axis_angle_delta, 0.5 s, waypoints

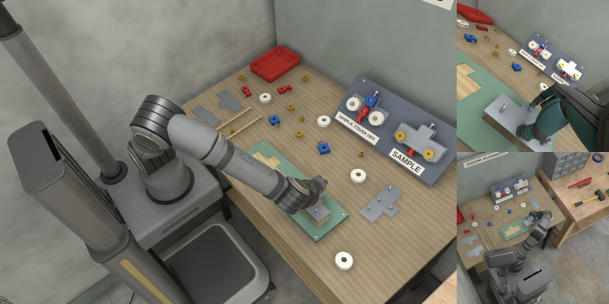R 335 -303 58, 0 21 -98, 100 -1 0, 25, tips 13 12 105, 13 63 105, 5 38 53. Base. Camera -15 -662 891, 25 59 -77, 80 -57 -17

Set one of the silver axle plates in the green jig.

position: -0.1 -0.1 -1.3; rotation: -0.55 0.35 0.75 0.4; gripper: 1.0; thumb: 0.2 2.1 -0.4; index: 0.2 -2.0 -0.5; middle: 0.0 0.0 0.0
base: 0.0 0.0 0.0
